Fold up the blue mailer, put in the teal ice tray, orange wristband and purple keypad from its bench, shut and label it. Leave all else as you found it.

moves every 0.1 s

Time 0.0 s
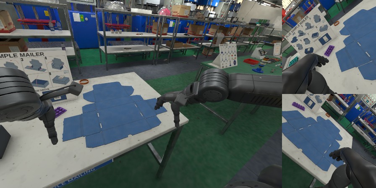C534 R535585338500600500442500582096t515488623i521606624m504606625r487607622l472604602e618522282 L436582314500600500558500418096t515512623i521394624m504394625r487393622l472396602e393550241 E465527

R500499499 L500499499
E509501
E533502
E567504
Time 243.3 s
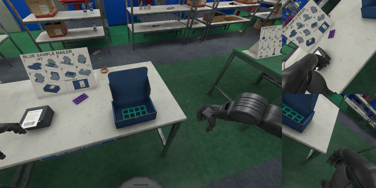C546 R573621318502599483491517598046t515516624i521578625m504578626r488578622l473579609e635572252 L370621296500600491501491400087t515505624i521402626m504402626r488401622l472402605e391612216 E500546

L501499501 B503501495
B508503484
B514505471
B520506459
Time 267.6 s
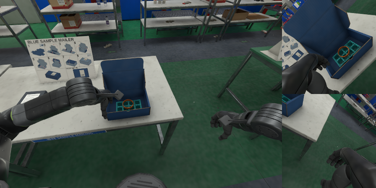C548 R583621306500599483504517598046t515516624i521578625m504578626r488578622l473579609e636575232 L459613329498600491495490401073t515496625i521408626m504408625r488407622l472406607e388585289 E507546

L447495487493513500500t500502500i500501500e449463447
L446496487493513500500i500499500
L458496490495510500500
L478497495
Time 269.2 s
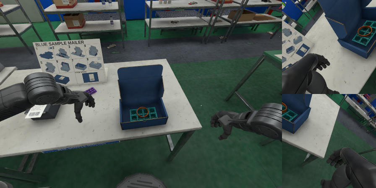C548 R584620305501598482504517598046t515516624i521578625m504578626r488578622l473579609e639575229 L440612323497598482480482404076t515499625i521407625m504408625r488407622l472406607e373566264 E507546

hold
hold
hold
hold
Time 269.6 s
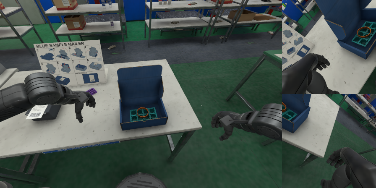C547 R583621306500599483504517598046t515516624i521578625m504578626r488578622l473579609e635574232 L439610324496598483480483404076t515499625i521407625m504408625r488407622l472406607e368567268 E507546

hold
hold
hold
hold
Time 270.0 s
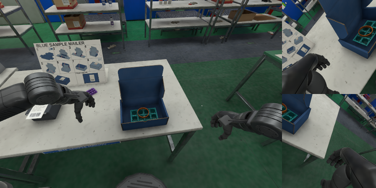C548 R583621306500599483504517598046t515516624i521578625m504578626r488578622l473579609e636575232 L440611324497598483480482404076t515499625i521407625m504408625r488407622l472406607e370566266 E507546

hold
L493503518501492501500
L484508537503484501500
L480511546504481501500r500499500
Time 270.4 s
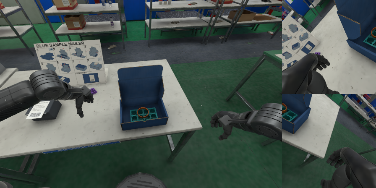C548 R583621306500599483504517598046t515516624i521578625m504578626r488578622l473579609e636575232 L435613334498599485494485401076t515499625i521407625m504408625r488407622l472406607e371569269 E507546

L479511546504481501500
L480510546504480501500
L480509545504480501500
L481509544504481502500
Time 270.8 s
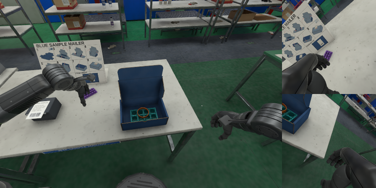C548 R583621306500599483504517598046t515516624i521578625m504578626r488578622l473579609e636575232 L428617350501599489519489402076t515499625i521407625m504408625r488406622l472406607e376577276 E507546

L480509545504481502500
L481509545504481501500
L480510545504480502500
L481510544504480502500
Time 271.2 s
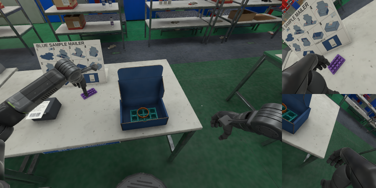C548 R583621306500599483504517598046t515516624i521578625m504578626r488578622l473579609e636575232 L419622371501600494548494413076t515499625i521407625m504408625r488406622l472406607e385583286 E507546

L481509545504481502500e525506526
L481509545504481502500e528503528
L482508542505482502500e529501527
L489505526504488501500
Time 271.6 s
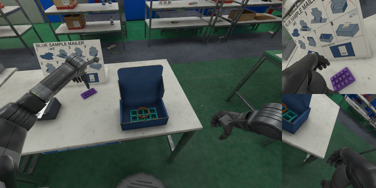C548 R583621306500599483504517598046t515516624i521578625m504578626r488578622l473579609e636575231 L411626389500600499569499428076t515499625i521407625m504408625r488406622l472406607e397585297 E507546

hold
hold
hold
hold
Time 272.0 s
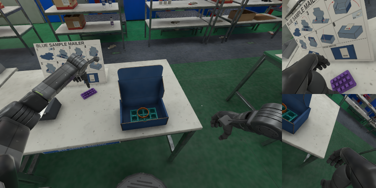C548 R583621306500599483504517598046t515516624i521578625m504578626r488578622l473579609e636575232 L411627390500600500571500429076t515499625i521407625m504408625r488406622l472406607e398585299 E507546

hold
L500513500500501500500
L500527500500502500500
L500534499
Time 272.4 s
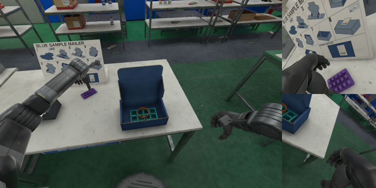C548 R583621306500599483504517598046t515516624i521578625m504578626r488578622l473579609e636575232 L411634390500600500569500428076t515499625i521407625m504408625r488406622l472406607e399587298 E507546

L500529499500501500500
L500524499
L500519499
L500517499
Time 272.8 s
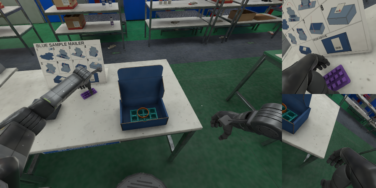C548 R583621306500599483504517598046t515516624i521578625m504578626r488578622l473579609e636575232 L411644390500600500569500428076t515499625i521407625m504408625r488406622l472406607e401591297 E507546

L500515499
L500509499
L500503499
hold
Lt500499500i500503500m500503500r500502500l500502501
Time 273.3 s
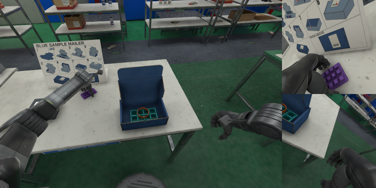C548 R583621306500599483504517598046t515516624i521578625m504578626r488578622l473579609e636575232 L411648390500600500569500428076t515499625i521407625m504408625r488406622l472406607e402593297 E507546

Lt500493500i500508500m500508500r500508500l500508502
Lt500490500i500512500m500512500r500511500l500511502
Lt500490500i500512500m500512500r500511500l500511501
Lt500490500i500512500m500512500r500512500l500511500
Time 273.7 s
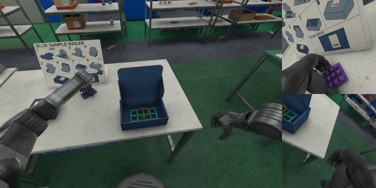C548 R583621306500599483504517598046t515516624i521578625m504578626r488578622l473579609e636575232 L411648390500600500569500428056t515490625i521419625m504419625r488417622l472417610e402593297 E507546

Lt500491500i500511500m500510500r500512500l500510500
Lt500497500i500502500m500501500r500506500l500504500
Lt501493499i500502499m500501499r500503500l500501500
L500499499t500491499m500501499
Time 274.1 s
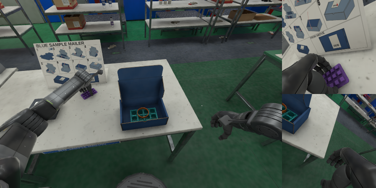C548 R583621306500599483504517598046t515516624i521578625m504578626r488578622l473579609e636575232 L411647390500600500569500428048t515487625i521425625m504423625r488426622l472425610e402593297 E507546

L500491500t500488498i500506499m500505499r500502499l500503500
L499479500t500487498i500507499m500506499
L500461500t500486498i500508499m500507499r500503499l500503500
L501449497500502500500t500485498i500508499m500507499r500502500e488481502
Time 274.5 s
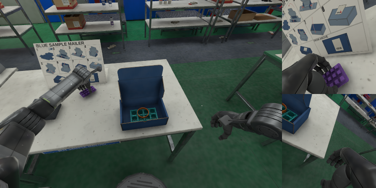C548 R583621306500599483504517598046t515516624i521578625m504578626r488578622l473579609e636575231 L410642390500600500569500428045t516485624i521426625m504424625r488426622l472428610e400590297 E507546

L506447488500506500500t500484498i500509499m500507499l500502500e481481496
L512456476500511500500t500482497m500508498r500502500e476485487
L517470466500515500500t500481497i500510498
L520482461500518500500
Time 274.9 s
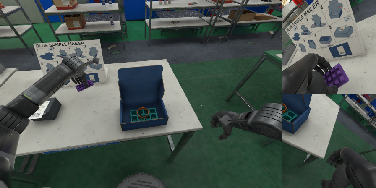C548 R583621306500599483504517598046t515516624i521578625m504578626r488578622l473579609e636575232 L415621382499600501558501419044t515485624i521426625m504424626r488427622l472430610e391584292 E507546

L522490458499520499500
L522491458499520499500
L522492458499520500500
L523492458499520500500
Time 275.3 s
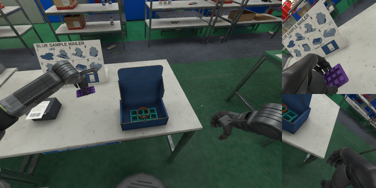C548 R583621306500599483504517598046t515516624i521578625m504578626r488578622l473579609e636575232 L424617364499600500533501406044t515485624i521427625m504425626r488427622l472430610e381581282 E507546

L523492457499520499500
L523491458500521499500
L523491458500520499500
L523491458499520499500
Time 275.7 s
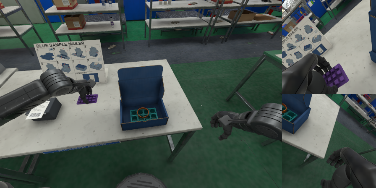C548 R583621306500599483504517598046t515516624i521578625m504578626r488578622l473579609e636575232 L434614347499600501504501400044t515485624i521427625m504425626r488427622l472430610e374575272 E507546

L522492458499520500500
L520493462499519500500
L513495476499512499500
hold
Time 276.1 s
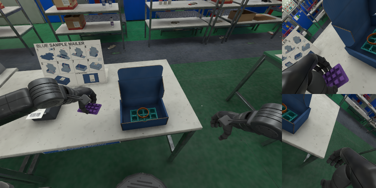C548 R583621306500599483504517598046t515516624i521578625m504578626r488578622l473579609e636575232 L442611332499600500480500402044t515485624i521427625m504425626r488427622l472430610e369568266 E507546

L501499500
hold
B500500501
L500500501 B500495510
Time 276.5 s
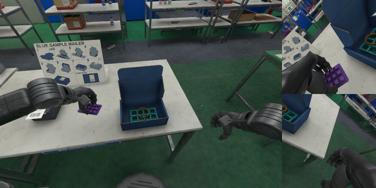C548 R583621306500599483504517598046t515516624i521578625m504578626r488578622l473579609e636575232 L442611331500600500479500402044t515485624i521427625m504425626r488427622l472430610e369568266 E507546

B500487527
B500479546
B501473558
B501471562
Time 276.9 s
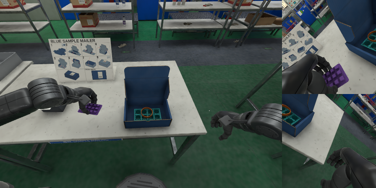C548 R583621306500599483504517598046t515516624i521578625m504578626r488578622l473579609e637575232 L442611332500600500479500402044t515485624i521427625m504425626r488427622l472430610e370568266 E507546

B501472559
B501477549
L497500501500500500500 B501485532
Lt499482497m500508498r500503499 B500494513
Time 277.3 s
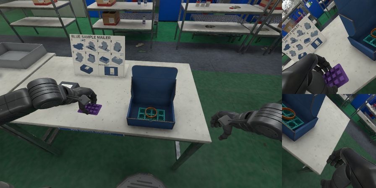C547 R582621306500599483504517598046t515516624i521578625m504578626r488578622l473579609e634575232 L441611332500600500479500402044t515485624i521427625m504425626r488427622l472430610e368568266 E507546

hold
L497501501
hold
hold
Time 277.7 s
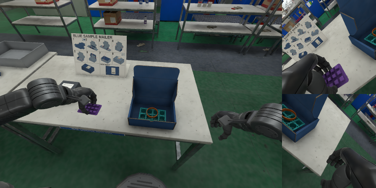C548 R583621306500599483504517598046t515516624i521578625m504578626r488578622l473579609e636575232 L442611332500600500479500402044t515485624i521427625m504425626r487428621l472430610e370568266 E507546

hold
hold
hold
hold
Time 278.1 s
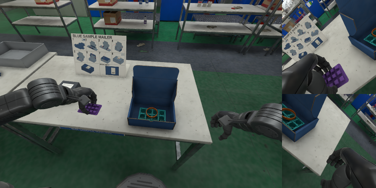C548 R583621306500599483504517598046t515516624i521578625m504578626r488578622l473579609e635575232 L442611332500600500479500402044t515485624i521427625m504425626r487428621l472430610e369568266 E507546

L522502498500499500500
L545504495
L557505494500498500500
L557505494
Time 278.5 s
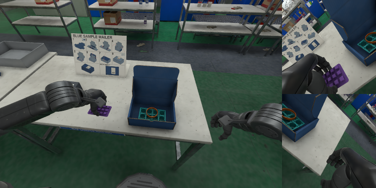C548 R583621306500599483504517598046t515516624i521578625m504578626r488578622l473579609e636575232 L457613330500600500481500402044t515485624i521427625m504425626r487428621l472430610e380582278 E507546

L556505492500498500500
L554505489500498500500
L554505487500498500500e557524535
L554505488
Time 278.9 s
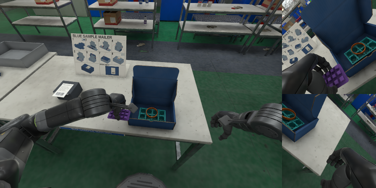C548 R583621306500599483504517598046t515516624i521578625m504578626r488578622l473579609e635575232 L480615326500600500484500401044t515485624i521427625m504425626r487428621l472430610e402596295 E507546

L553505490500499500500
L554505490500498500500
L554505491
L552506495500498499500e555505511
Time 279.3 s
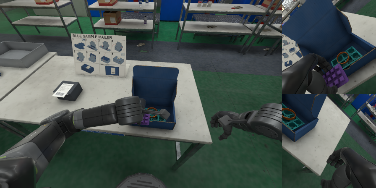C548 R583621306500599483504517598046t515516624i521578625m504578626r488578622l473579609e635575232 L502617322499600500486500401044t515485624i521427625m504425626r487428621l472430610e428602303 E507546

L539511513
L524516532
L511520541
L505523540
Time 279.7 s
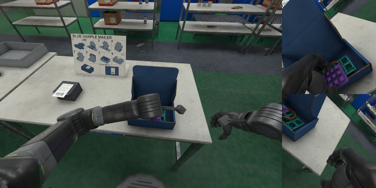C548 R582621306500599483504517598046t515516624i521578625m504578626r488578622l473579609e635575232 L515624332500600500488500401044t515485624i521427625m504425626r487428621l472430610e437602305 E507546

L502526533
L501527526
L499524515e497503497
L498519506t500486498i499507499m500507498r501501500
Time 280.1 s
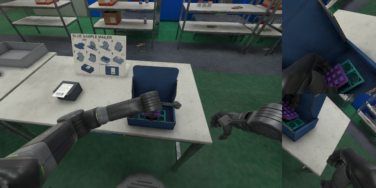C548 R582621306500599483504517598046t515516624i521578625m504578626r488578622l473579609e635575232 L516635342500600499487499401044t515485624i521427625m504425626r487428621l472430610e436604304 E507546

L498511502t500495500i500502500m500502500r500501500
Lt500501500i500499500m500499500r500499500l500499500
Lt500501500m500498500l500498500
Lt500501500i500498500m500497500r500498500l500497500
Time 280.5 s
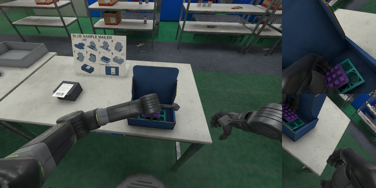C548 R582621306500599483504517598046t515516624i521578625m504578626r488578622l473579609e635575232 L516638343500600500487500401047t515487625i521425625m504424625r488426622l472429610e436604304 E507546

Lt500502500i500498500m500496500r500497500l500497500
Lt500505500i500493500m500492500r500492500l500493500
Lt500508500i500487500m500490500r500488500l500485500
Lt500508500i500487500m500493500l500486500
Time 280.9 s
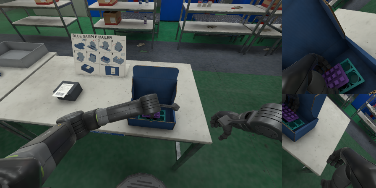C548 R582621306500599483504517598046t515516624i521578625m504578626r488578622l473579609e635575232 L516638343500600500487500401059t515492625i521418625m504417625r488418622l472420610e436604304 E507546

Lt500504500i500495500m500497500r500495500
L499497499t500498500
L498486496i500502500l501500500
L498474491l500499500
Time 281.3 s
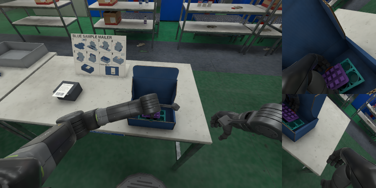C548 R582621306500599483504517598046t515516624i521578625m504578626r488578622l473579609e635575232 L516636342500600500487500401065t515494625i521413625m504414625r488413622l472411609e436604304 E507546

L497468481
L496468474l500500499
L496479480
L498492492
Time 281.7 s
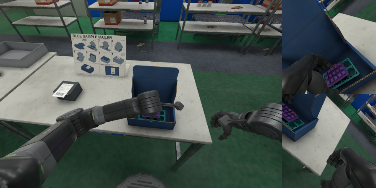C548 R582621306500599483504517598046t515516624i521578625m504578626r488578622l473579609e635575232 L515624334501600500487500401064t515493625i521414625m504414625r488413622l473414610e436602305 E507546

L499499499l500498499
Ll500498499
R499499501501499500500l500501500 L499498498l500498499
R496499504504494503500 L498490486l499498499e502497503
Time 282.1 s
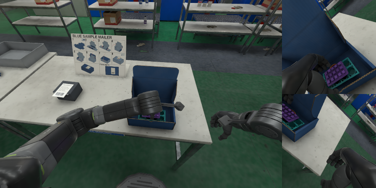C548 R582621306500599483503517599046t515516624i521578625m504578626r488578622l473579610e635575232 L515624334500600500487500401064t515493625i521414625m504414625r488413622l474416611e437602305 E507546

R494500508507488506500t500499500r500501500 L496482473l499498499
R493500511508485507500 L495478466l499498499
R493500512509485507500i500501500m500501500r500501500l500501500 L495477468t500502500i500498500m500498500r500497500l499493498e503478515
R493500512509486507500 L494477483500501500500l499493498e495462524
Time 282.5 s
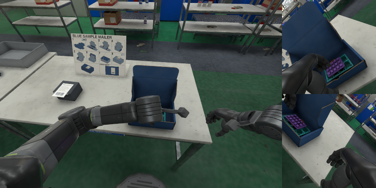C548 R580621311493600493483505598047t515516624i521578625m504578626r487579622l472580610e636571228 L514616321501600500487500401065t515493625i521413625m504413625r487413622l474417611e438599308 E507546

R493500512509486507500t500499500r500501500 L493477501501503501500t500503500i500497500m500497500r500497500l499493498e490461521
R493501512509485508500 L493477508501504500500t500504500i500496500m500496500r500497500l499493498e489467515
R493501512509485508500i500501500r500501500l500501500 L493477509502504500500i500497500m500497500e489469512
R494501512509485508500 L493477509502504500500t500505500i500496500m500496500r500496500l499493497e488469511
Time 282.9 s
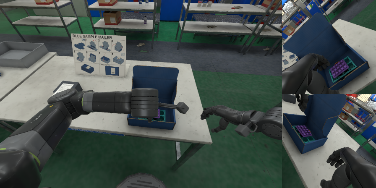C548 R577622316482598503462490592048t515515624i521579625m504579626r487579622l472581610e636570227 L511607323500600503483503402073t515497625i521409625m504409625r487409622l473408608e433584315 E507546

R494500512509485507500t500499500i500501500m500501499r500501500 L494476509502504499500t500503500e488469509
R493500512509485507500 L493476509502504499500t500505500i500495500m500495500r500495500l500495498e487468507
R493500513509485507500t500499500i500501500m500501500r500501500l500501500 L493476509501504499500i500497500e487467505
R493500513509485507500 L494476509501503500500t500505500i500495500m500495500r500495500l499494497e486468505
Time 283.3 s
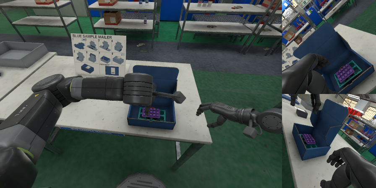C548 R574622322470595510446474580050t514514624i521579625m504580625r487580622l472582610e635576229 L509597327502600505477505403083t515503625i521404625m504404625r487404622l473404607e428571318 E507546

R493501512509485507500t501499500i500501500m500501500r500501500 L494476510502503500500e487469503
R493501512509485507500 L497472513503503499500t500504500i500495500m500495500r500495500l500496498e492474501
R494501512509485507500t500499500i500501500m500501500r500501500l500501500 L500467517504502499500
R493501513509485507500t500499500 L507463522506501498500t500502500r500497500l499495498
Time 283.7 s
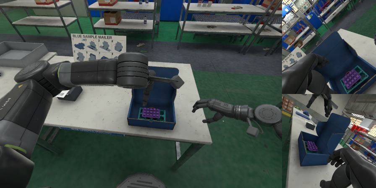C548 R571623327458589514434459562051t515514624i521580625m504581625r487581622l472583610e630588233 L508585333502600509473509404094t515508624i521398625m504399625r487398622l472401605e424560319 E507546

R493501513509485507500t500499500i500501500m500501500r500501500 L515462527508498498500
R494501513509485507500t500499500 L520462530509497498500
R494501512509485507500t500499500i500501500m500501500l500501500 L521464532509496498500
R493501512509485507500t500499500 L521473538507496498500e521483503
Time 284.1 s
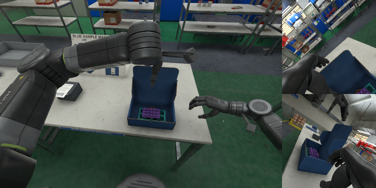C548 R568624333445582515428444540053t515513624i521581625m504581625r487582622l472584610e622599243 L516570346504598521477521405095t515508624i521398625m504398625r487397622l472398604e432551321 E507546

R492501513509485507500t500499500i500501500r500501500 L520484543505496498500e520488502
R491502513509485507500 L520492546504496498500
R488505513508486507500 L520496547504496499500
R477513510506490505500 L520502544503497499500
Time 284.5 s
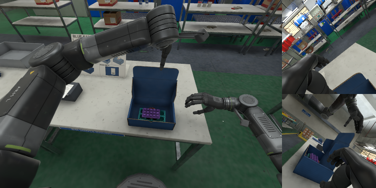C548 R564625338433574512428432517055t515512624i521582625m504582625r487583622l472585610e613605256 L525566365504596526483527405095t515508624i521398625m504398625r487397622l472398604e442548322 E507546

R467521508504495502500 L519508540502497499500
R469521504501498500500 L514518527500496500500
R478516501 L509523515498496500500
R489512500 L504517505
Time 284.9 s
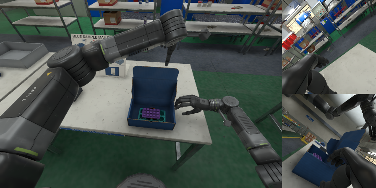C548 R554633340431572510429430511055t515512624i521582625m504582625r487583622l472585610e605609260 L531571377503596526487526404095t515508624i521398625m504398625r487397622l472398604e452551322 E507546

R496511499
R501511499e500502501
R502511498 L499499499e499498500
R501510498
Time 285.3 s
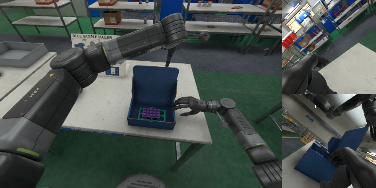C548 R553636341430571511430429511059t515512624i521587625m504587625r487584622l472585610e604610261 L532574378503597525488526404095t515508624i521398625m504398625r487397622l472398604e452551322 E507546

Ri500495500m500495500
R499507499499500498500i500493500m500493500
Ri500491500m500492500r500498500
Ri499490500m500491500r500497500 L499500497
